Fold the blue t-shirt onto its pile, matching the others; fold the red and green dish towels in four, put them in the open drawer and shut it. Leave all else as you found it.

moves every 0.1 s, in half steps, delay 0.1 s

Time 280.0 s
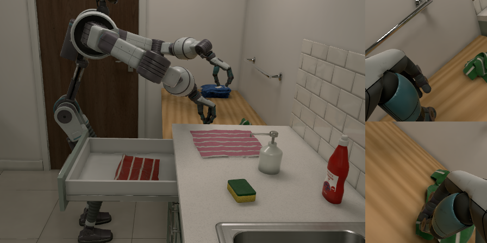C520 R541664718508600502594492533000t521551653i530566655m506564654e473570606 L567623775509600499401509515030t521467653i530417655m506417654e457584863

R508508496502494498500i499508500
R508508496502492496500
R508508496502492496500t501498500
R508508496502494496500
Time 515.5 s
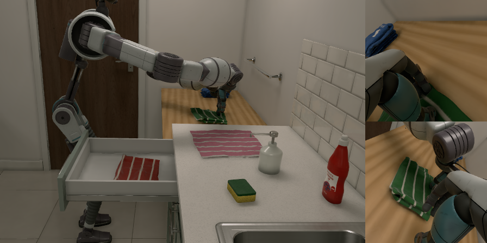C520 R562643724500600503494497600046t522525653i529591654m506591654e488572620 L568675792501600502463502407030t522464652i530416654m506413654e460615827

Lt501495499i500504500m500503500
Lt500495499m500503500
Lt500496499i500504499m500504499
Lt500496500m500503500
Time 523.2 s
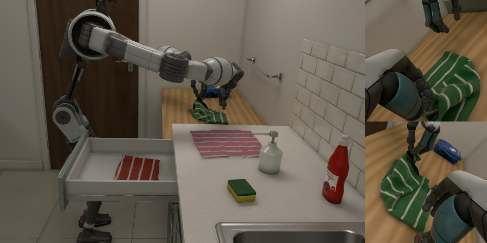C520 R565644739499600503494497600046t522525653i529591654m506591654e494574631 L530647793503600499407503537000t522449651i529430654m506433653e423595885

R504504528 L474502502498530500500
R505508542 L472506502498530500500
R504510550 L472510502500530500500e485482515
R504512552 L472514502500530502500
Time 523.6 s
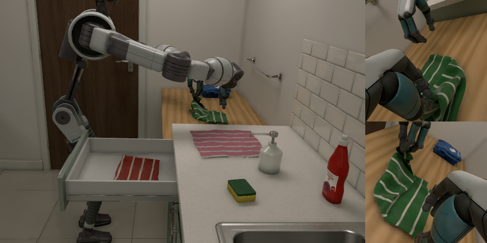C520 R566645746499600503494497600046t522525653i529591654m506591654e497574636 L524648794503600499418503557000t522449651i529430654m506433653e420592889

R504514552 L474512502500530502500
R506514552 L474512502498530502500
R506512552e515502541 L474512500498530500500
R504510552e515500541 L472512502500530500500
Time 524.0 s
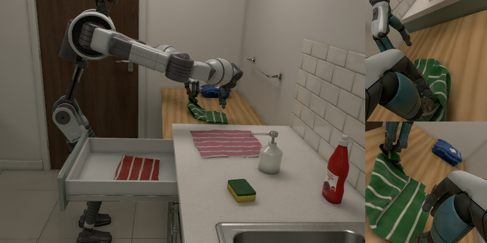C520 R567648757499600503494497600046t522525653i529591654m506591654e500577645 L518650794502600498432503574000t522449651i529430654m506433653e417589891

R504510552e511504541 L472512502500530502500
R504512552e509508543 L472510502500530502500
R504514550e509508545 L474514500500530500500
R502520550e509510543 L476518502500528500500
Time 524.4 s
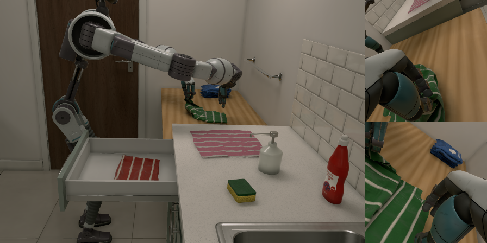C520 R568650768499600503494497600046t522525653i529591654m506591654e503577655 L512653794502600498450503587000t522449651i529430654m506433653e416588892

R502522550 L480518501500528502500
R504524550 L480518501500530502500
R504522550 L482518501500530500500
R503522548 L480520501500528500500
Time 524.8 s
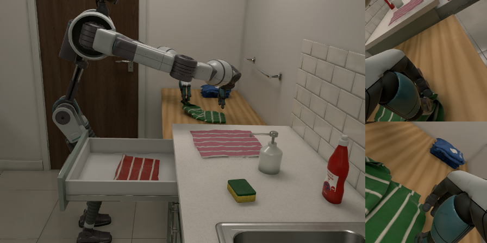C520 R568655779499600503494497600046t522525653i529591654m506591654e505580665 L507657794501600497470503596000t522449651i529430654m506433653e415590891

R501524548 L480520501500528502500
R502522550e502508550 L480518501500530502500e512502493
R501520540 L484514501500524502500
hold
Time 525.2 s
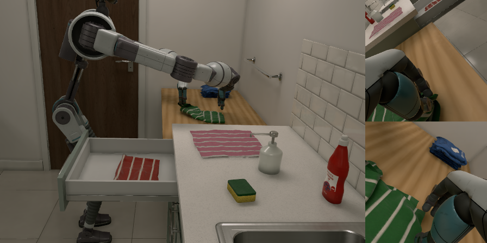C520 R568660789499600503494497600046t522525653i529591654m506591654e505583676 L503661795501600497491503600000t522449651i529430654m506433653e417592890

hold
hold
hold
hold
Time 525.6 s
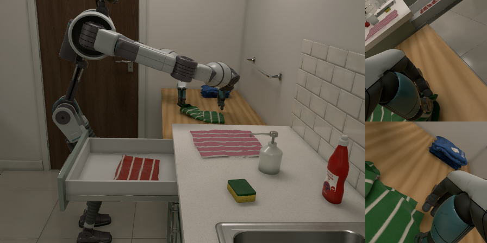C520 R569661790499600503494497600046t522525653i529591654m506591654e505583678 L502661794500600497494503600000t522449651i529430654m506433653e417592890

L500502502
L500502504
hold
hold
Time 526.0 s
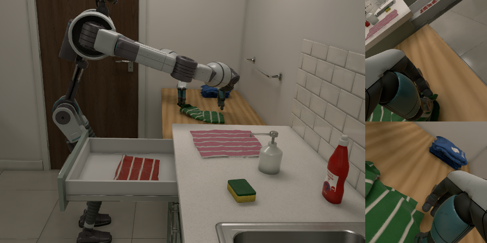C520 R569661790499600503494497600046t522525653i529591654m506591654e505584678 L503661795500600497494503600000t522449651i529430654m506433653e417592890

hold
R494512506500502500500
R489524513500506500500
R485530517500508500500
R489524515500506498500 L500500500
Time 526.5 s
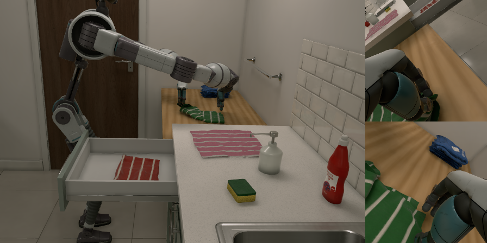C520 R567663792499600503496497600046t522525653i529591654m506591654e505585678 L502661795500600497494503600000t522449651i529430654m506433653e417592890

R491522509
R496522502500502500500
R500520500
R500518500
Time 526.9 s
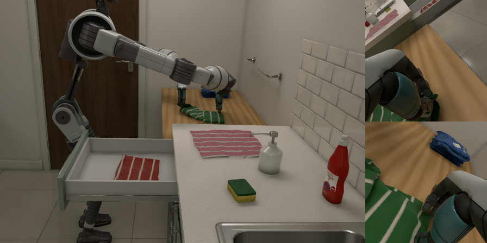C520 R566668794500600503499497600046t522525653i529591654m506591654e504587679 L502661795500600497494503600000t522449651i529430654m506433653e417592890

R500514500
R500510500
R500508502
R500510500e500498504
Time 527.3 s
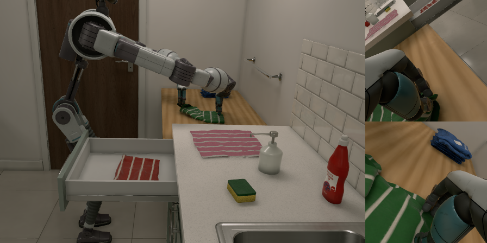C520 R566671794500600503499497600046t522525653i529591654m506591654e504589680 L503661795500600497494503600000t522449651i529430654m506433653e417592890

R500510500
R500508500
Rt499500500
hold
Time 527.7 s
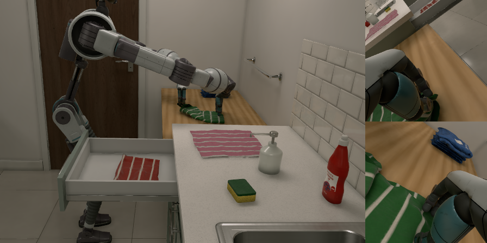C520 R566673794500600503499497600046t522525653i529591654m506591654e504589681 L502661795500600497494503600000t522449651i529430654m506433653e417592890

hold
Rt500502500i500499500m500499500
Rt500503500
Rt501507499i500496500m500498500
Rt501512498i500493499m500497499
Rt501512498i500493499m500496499
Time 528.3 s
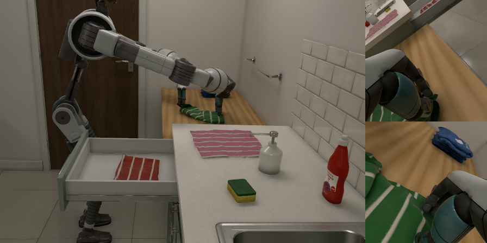C520 R566673794500600502499498600041t521528653i529589654m506589654e504589681 L502661795500600497494503600000t522449651i529430654m506433653e417592890

R500506500t501510498i500494499m500496499
Rt500506499m500497500
Rt500505500i500497500m500497500
Rt500504500i500497500
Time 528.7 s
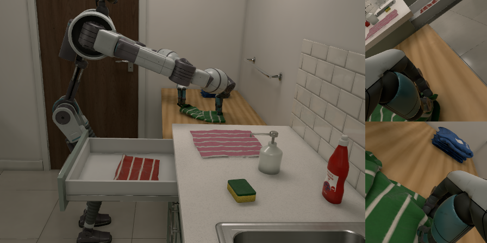C520 R566673794500600502499498600025t522538651i529582653m506585653e504589681 L502661795500600497494503600000t522449651i529430654m506433653e417592890

Rt500504500i500497500m500497500
Rt500504499i500496499m500497500
Rt500504499i500496499m500497500
Rt500504500m500497500
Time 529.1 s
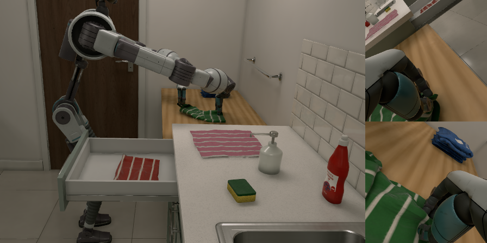C520 R566673794500600502499498600017t522542651i529578653m506581653e504589681 L502661795500600497494503600000t522449651i529430654m506433653e417592890

Rt500503500
R500504500t500503500i500498500m500498500
Rt500503499i500497500m500498500
Rt500503499m500498500
Rt500503500i500497500m500498500
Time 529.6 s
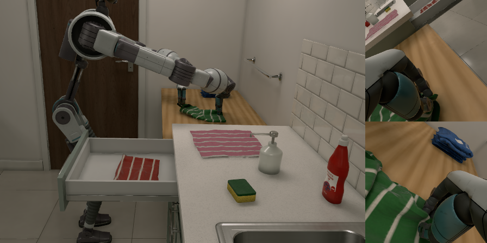C520 R566673794500600503499497600012t522545651i529576653m506578653e504589681 L502661795500600497494503600000t522449651i529430654m506433653e417592890

Rt500503500m500498500
Ri500497500
Rt500504499i500497499m500498500
Rt500504499i500496499m500498500
Rm500498500
hold
Rt500504499m500498499
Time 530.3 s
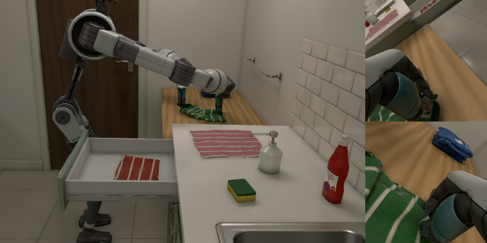C520 R566673794500600503499497600005t523548651i529572653m506574653e504589681 L502661795500600497494503600000t522449651i529430654m506433653e417592890

hold
Ri500497499
Rm500499500
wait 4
R500500498
R500494498
R502490500
R502486500
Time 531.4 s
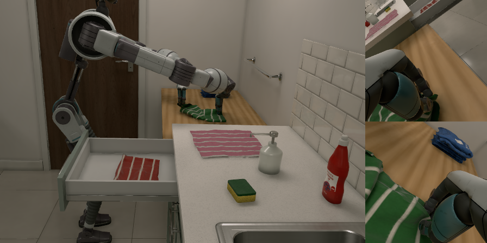C520 R566673794500600503499497600002t523549651i529571653m506573653e504589680 L502661795500600497494503600000t522449651i529430654m506433653e417592890

R500486500i500497500m500499500
R500486500
R500480502t500503499
R500474502t500504499i500497499m500499500
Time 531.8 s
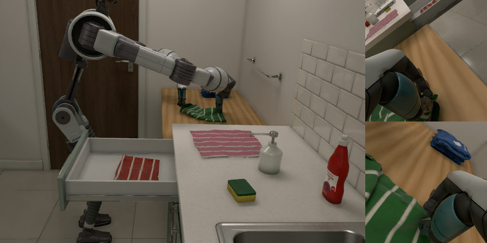C520 R566669794500600503499497600002t523549651i529571653m506572653e504588680 L502661795500600497494503600000t522449651i529430654m506433653e417592890

R500470502
R498470502
R500468502m500499500e506478494
R502470500e506478496
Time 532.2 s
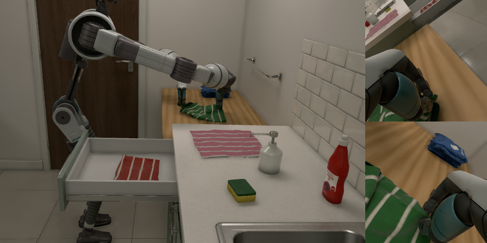C520 R565663794500600503499497600001t523549651i529570653m506572653e505585678 L502661795500600497494503600000t522449651i529430654m506433653e417592890

R500482500t500504499i500497499e504488496
hold
Rm500499500
hold
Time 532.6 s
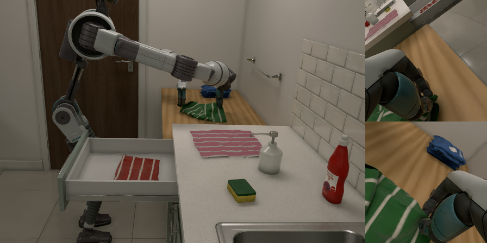C520 R565660794500600503499497600001t523550651i530570653m506572653e506582678 L502662795500600497494503600000t522449651i529430654m506433653e417592890

Rt500505499i500496499m500498499
hold
hold
Ri500495499m500498500
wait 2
Rt500506498i500495498m500498499
R500498500 L500498500
R502482504500498498500 L498484500502500498500
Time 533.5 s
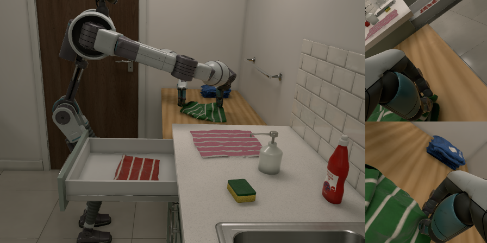C520 R566660794500600503499497600000t523550652i530570654m506570654e506582678 L502661795500600497494503600000t522449651i529430654m506433653e417592890

R503464510500498496500 L496466500502500494500
R503450514498500494500 L496454500502500494500
R499452514498500496500 L494454502502500494500
R501452514498498496500e508466505 L496454502502500494500
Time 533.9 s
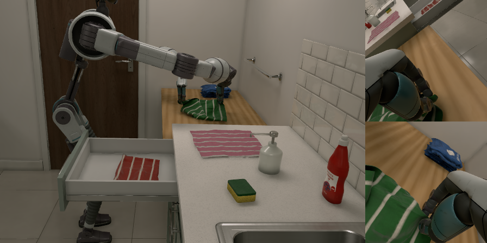C520 R566653796502600502499498600000t523550652i530570654m506570653e507579678 L502655795503600498494502600000t522449651i529430654m506433653e416589891

R503454514498498496500e506466506 L498456502502500496500
R503452514498498496500e506468506 L498456502502500496500
R503454512500500496500e506470504 L496454502502500496500
R503454510500500496500 L498452504502500494500
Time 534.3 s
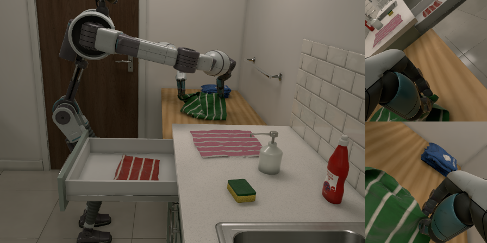C520 R567643799505600500497500600000t523550652i530570654m506570653e508572679 L502646796507600500494501600000t522449651i529430654m506433653e415585893

R505448508500498496500 L500450504
R505450508500498496500 L502452506500500496500
R507450508500500496500 L504452506500500494500e497476508
R507450508500500496500 L502452506500500494500e495474508
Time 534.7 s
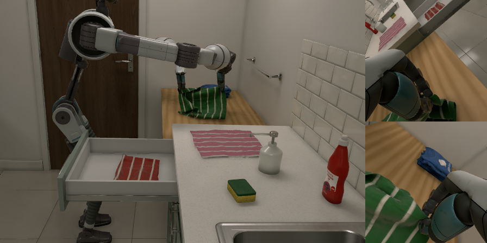C520 R567633801509600500497500600000t523550652i530570654m506570653e509566679 L502635797511599500494501600000t522449651i529430654m506433653e413581895

R504452506500498496500 L500452506500500496500e495478508
R504450506500498496500 L503450508500500496500e496480506
R505452508500498496500 L502450506500500496500
R507448510500498496500 L502450506500500494500
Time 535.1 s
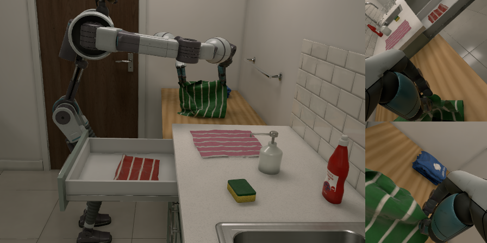C520 R569623802511599500496500600000t523550652i530570654m506570653e510561680 L503625798515599500493501600000t522449651i529430654m506433653e412576897

R507450508500500496500 L502452506500500494500
R504452506500500496500e502468502 L503452508500500494500
R504450506500498496500 L503450508502500496500
R505450508500498496500 L502450506502500496500
